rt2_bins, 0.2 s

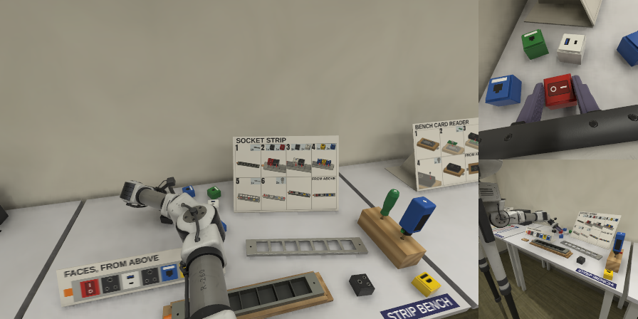R 929 34 37, 23 -76 -61, -96 -30 1, 43. Base. Camera 258 -19 646, 83 -18 -53, -21 -98 0

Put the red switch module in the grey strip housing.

0 129 128 140 128 128 129 178 128 128 128
